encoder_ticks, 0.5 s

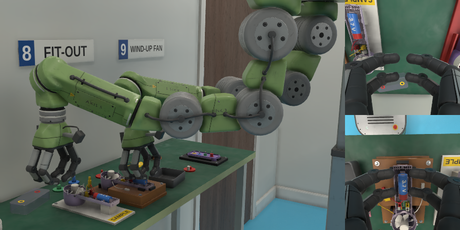R joints -46 23 50 28 135 139 84, 414 191 859, -19 0 -98, -1 100 0, 22, tips 18 -20 131, 18 19 130, -18 19 130, -18 -20 130. L joints 29 4 69 39 122 146 2, 504 431 902, 0 0 -100, 1 100 0, 9, tips 18 13 131, 18 -12 131, -18 -13 131, -18 13 130. Torso joints 671. Base. Camera -231 1123 1255, 50 -84 -19, -86 -51 2
1530,2306,2616,2369,3585,3626,3006,22,18,-20,131,18,19,130,-18,19,130,-18,-20,130,2376,2096,2831,2491,3433,3707,2076,9,18,13,131,18,-12,131,-18,-13,131,-18,13,130,671,0,0,2048

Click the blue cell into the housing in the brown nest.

1530,2307,2615,2368,3585,3626,3006,13,18,-15,131,18,14,130,-18,14,130,-18,-15,130,2376,2096,2831,2491,3433,3707,2076,9,18,14,131,18,-12,130,-18,-13,131,-18,13,131,671,0,0,2048
